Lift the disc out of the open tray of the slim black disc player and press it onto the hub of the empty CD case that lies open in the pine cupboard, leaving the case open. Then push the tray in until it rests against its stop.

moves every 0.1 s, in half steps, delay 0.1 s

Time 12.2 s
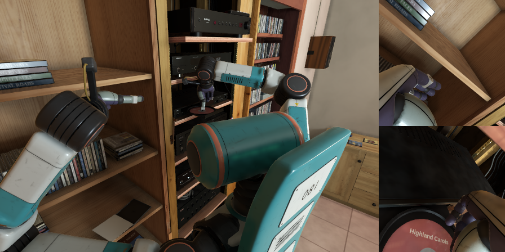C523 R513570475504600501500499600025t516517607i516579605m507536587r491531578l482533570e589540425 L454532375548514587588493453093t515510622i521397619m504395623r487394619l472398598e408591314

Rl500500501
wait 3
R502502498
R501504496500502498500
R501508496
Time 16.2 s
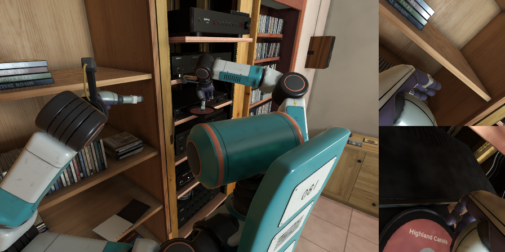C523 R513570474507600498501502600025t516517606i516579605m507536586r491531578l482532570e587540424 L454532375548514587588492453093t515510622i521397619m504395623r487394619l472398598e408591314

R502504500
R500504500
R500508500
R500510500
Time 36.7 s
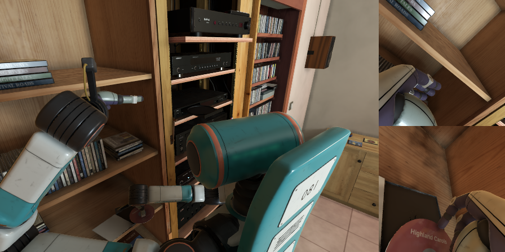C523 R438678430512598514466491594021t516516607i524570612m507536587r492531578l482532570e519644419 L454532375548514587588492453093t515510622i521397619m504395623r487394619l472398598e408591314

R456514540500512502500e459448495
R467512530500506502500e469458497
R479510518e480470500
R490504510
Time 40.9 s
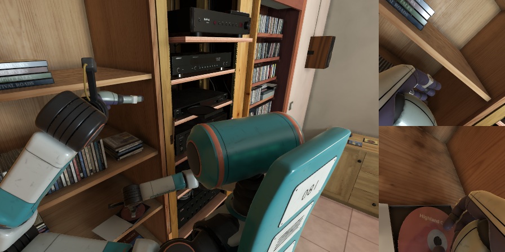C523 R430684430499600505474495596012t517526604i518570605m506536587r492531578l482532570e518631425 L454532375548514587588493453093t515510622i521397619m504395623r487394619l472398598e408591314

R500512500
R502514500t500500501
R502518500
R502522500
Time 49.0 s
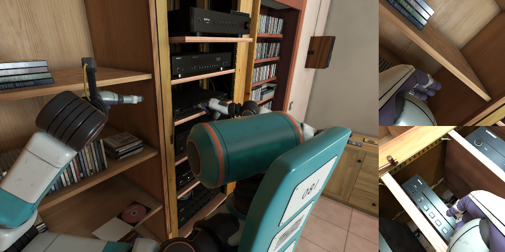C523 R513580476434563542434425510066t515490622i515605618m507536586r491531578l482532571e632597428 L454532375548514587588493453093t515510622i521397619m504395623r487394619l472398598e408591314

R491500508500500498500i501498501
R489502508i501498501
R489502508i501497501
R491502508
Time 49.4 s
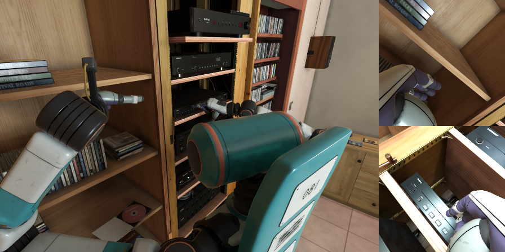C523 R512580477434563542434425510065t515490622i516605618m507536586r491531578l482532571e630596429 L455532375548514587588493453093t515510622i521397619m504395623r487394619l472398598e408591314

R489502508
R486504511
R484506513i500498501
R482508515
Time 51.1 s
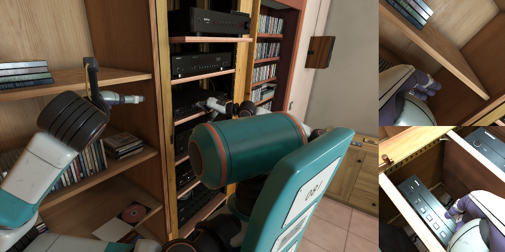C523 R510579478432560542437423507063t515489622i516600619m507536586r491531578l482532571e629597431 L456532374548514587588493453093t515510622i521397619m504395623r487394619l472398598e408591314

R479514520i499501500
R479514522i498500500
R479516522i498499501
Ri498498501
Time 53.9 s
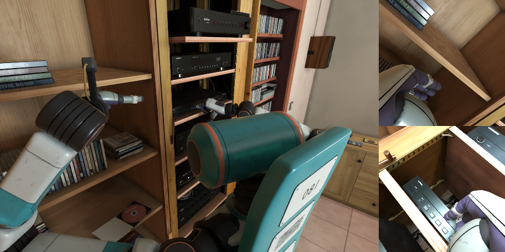C523 R510580478433562542435424509064t515490622i515601619m507536586r491531578l482532571e629597430 L454532375548514587588493453093t515510622i521397619m504395623r487394619l472398598e408591314

Ri500502499
hold
R498500500
R495502505
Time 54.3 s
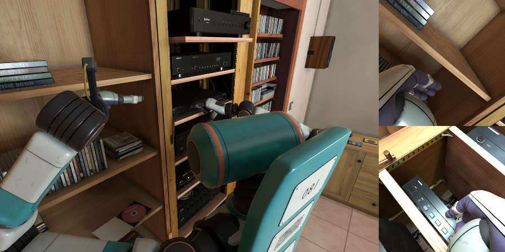C523 R510580478433562542435424509065t515490622i515603619m507536586r491531578l482532571e629597431 L455532375548514587588493453093t515510622i521397619m504395623r487394619l472398598e408591314

R493504507
R495504505
R496502503
R498500502
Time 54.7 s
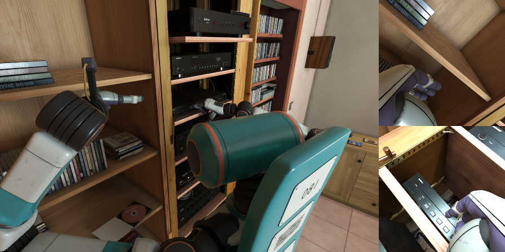C523 R508581480433562542435424509065t515490622i515603619m507536586r491531578l482532571e628597432 L454532375548514587588493453093t515510622i521397619m504395623r487394619l472398598e407591314

R498500502
R498500502
R496500503i500501500
R494500503
R495502505
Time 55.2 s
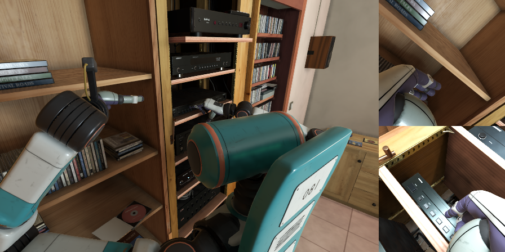C523 R508581480433561542436424508064t515490622i516602619m507536586r491531578l482532571e628597432 L455532375548514587588493453093t515510622i521397619m504395623r487394619l472398598e407591314

Ri500502499
R493504505
R491504508
Ri499503499
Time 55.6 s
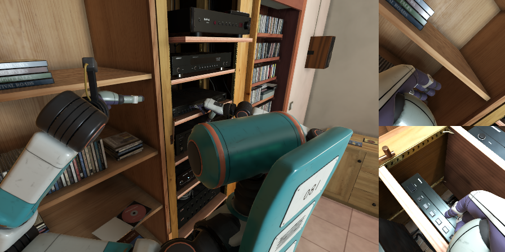C523 R508581480433561542436424508064t515490622i516602619m507536586r491531578l482532571e627597432 L455532375548514587588493453093t515510622i521397619m504395623r487394619l472398598e408591314

R489504508i499504499
R496502503
Ri499505498
hold
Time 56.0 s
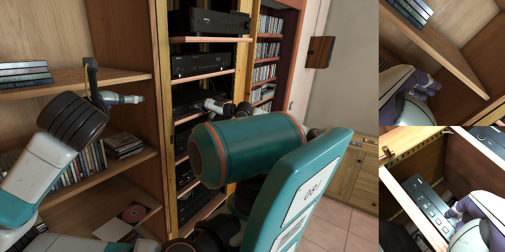C523 R508581480433561542436424508064t515490622i516602619m507536586r491531578l482532571e628597432 L455532375548514587588493453093t515510622i521397619m504395623r487394619l472398598e407591314

hold
Ri499504498
hold
R494500503
R493502505i499505498
R491504508
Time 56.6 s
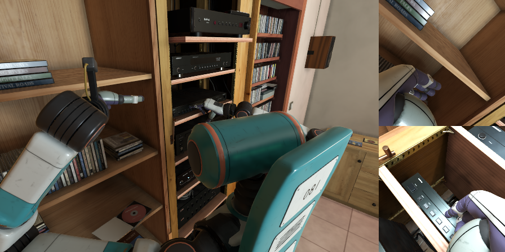C523 R508581480433561542436424508064t515490622i516602619m507536586r491531578l482532571e627597432 L455532375548514587588493453093t515510622i521397619m504395623r487394619l472398598e408591314

R490506510
R488508510
R488510510
R488510510i499505498
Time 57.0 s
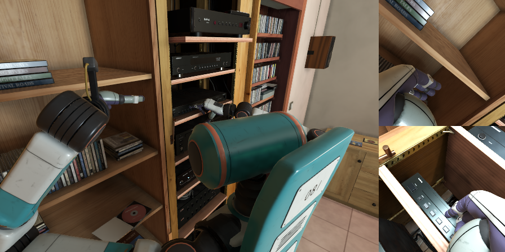C523 R508581480432560542436423507065t515490622i516603619m507536586r491531578l482532571e627597432 L455532375548514587588493453093t515510622i521397619m504395623r487394619l472398598e408591314

hold
hold
hold
R488508512
R486510513
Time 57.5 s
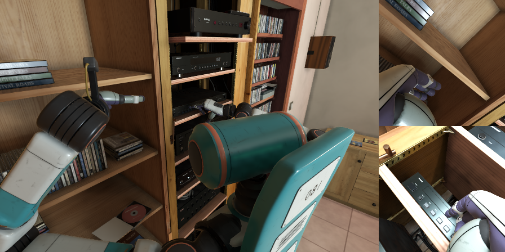C523 R508582480432560542437423507065t515490622i516604618m507536586r491531578l482532571e627597432 L455532374548514587588493453093t515510622i521397619m504395623r487394619l472398598e408591314

hold
hold
hold
R494502503i498503499
R507494493
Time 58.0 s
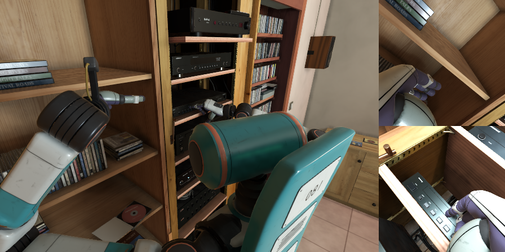C523 R508582480432559542437423507066t515490622i516605618m507536586r491531578l482532571e627597432 L455532374548514587588493453093t515510622i521397619m504395623r487394619l472398598e408591314

R526492475i499502499
R545496457i501500500
R558498449i501497501
R554502450
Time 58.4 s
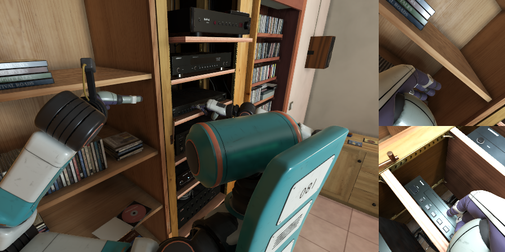C523 R514581474433561542436424508066t515490622i515606617m507536586r491531578l482532571e635598425 L454532375548514587588493453093t515510622i521397619m504395623r487394619l472398598e407591314

R543504458
R536504465
R531502470
R524502477
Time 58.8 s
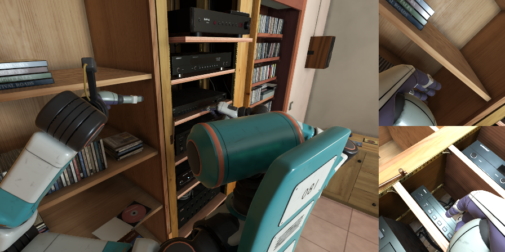C523 R524582466434562542435424509065t515490622i515604618m507536586r491531578l482532571e643598415 L454532375548514587588492453093t515510622i521397619m504395623r487394619l472398598e408591314

R514500487
hold
hold
hold
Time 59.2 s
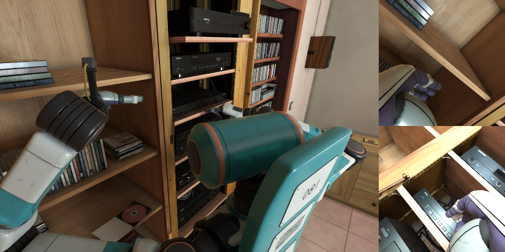C523 R526582464433562542435424509065t515490622i515604618m507536586r491531578l482532571e645599413 L454532375548514587588492453093t515510622i521397619m504395623r487394619l472398598e408591314

hold
hold
hold
hold
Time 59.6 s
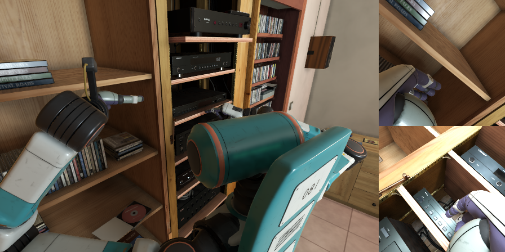C523 R526582464433562542435424509065t515490622i515604618m507536586r491531578l482532571e645599413 L455532375548514587588493453093t515510622i521397619m504395623r487394619l472398598e408591314

hold
hold
hold
hold
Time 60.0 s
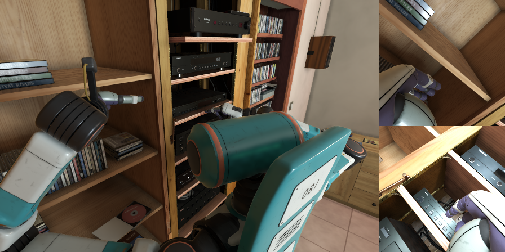C523 R526582464433562542435424509065t515490622i515604618m507536586r491531578l482532571e645599413 L455532375548514587588493453093t515510622i521397619m504395623r487394619l472398598e408591314

hold
hold
hold
hold
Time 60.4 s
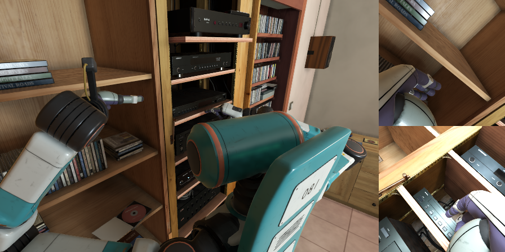C523 R526582464433562542435424509065t515490622i515604618m507536586r491531578l482532571e645599413 L454532375548514587588493453093t515510622i521397619m504395623r487394619l472398598e407591314

hold
hold
hold
hold
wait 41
done
